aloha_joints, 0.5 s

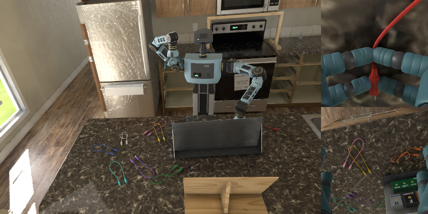R joints -17 142 57 91 -36 108 136, 362 -196 450, 0 0 -100, 0 100 0, 112, tips 19 -66 131, 19 66 131, -19 66 131, -19 -66 131. L joints 98 52 -124 89 -82 64 141, 492 310 -9, -4 -1 -100, -32 95 0, 0, tips 19 4 108, 19 -7 108, -19 -10 106, -19 10 106. Torso joints 763. Base. Camera 1970 147 1146, -81 -24 -54, -23 97 -8
[1.713, 0.914, -2.164, 1.546, -1.427, 1.118, 2.460, 0.00, 0.019, 0.004, 0.108, 0.019, -0.007, 0.108, -0.019, -0.010, 0.106, -0.019, 0.010, 0.106, -0.292, 2.485, 0.994, 1.594, -0.632, 1.890, 2.368, 1.00, 0.019, -0.066, 0.131, 0.019, 0.066, 0.131, -0.019, 0.066, 0.131, -0.019, -0.066, 0.131, 0.763, 0.000, 0.000, 0.000]

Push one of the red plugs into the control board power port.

[1.729, 0.904, -2.152, 1.534, -1.413, 1.144, 2.454, 0.00, 0.019, -0.009, 0.096, 0.019, 0.013, 0.088, -0.019, 0.007, 0.091, -0.019, -0.007, 0.091, -0.292, 2.485, 0.994, 1.593, -0.632, 1.891, 2.368, 1.00, 0.019, -0.066, 0.131, 0.019, 0.066, 0.131, -0.019, 0.066, 0.131, -0.019, -0.066, 0.131, 0.763, 0.000, 0.000, 0.000]
